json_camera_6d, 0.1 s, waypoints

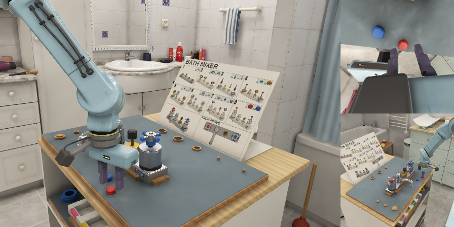R -146 147 602, -4 95 31, 88 18 -44, 34. Base. Camera 1179, 4 -95 -30
{"arm": {"position": [-0.146, 0.147, 0.602], "rotation": [0.470, -0.254, 0.845, 0.882, 0.178, -0.437], "gripper": 0.034}, "base": [0.000, 0.000, 0.000]}

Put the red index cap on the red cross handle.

{"arm": {"position": [-0.146, 0.152, 0.603], "rotation": [0.470, -0.255, 0.845, 0.882, 0.178, -0.437], "gripper": 0.034}, "base": [0.001, 0.000, 0.000]}
